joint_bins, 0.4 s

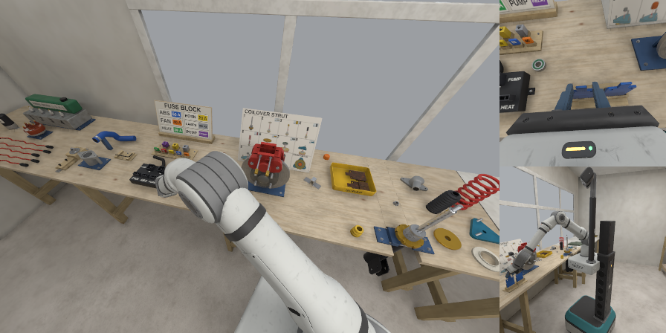R joints -81 52 84 -66 43 -66, 304 660 113, 66 20 -73, 29 -96 0, 36. Torso joints 515. Base. Head 31 48. Camera -8 191 765, 58 34 -74, 51 -86 0

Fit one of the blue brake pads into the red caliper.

130 130 126 129 127 125 83 128 128 128 128 128 128
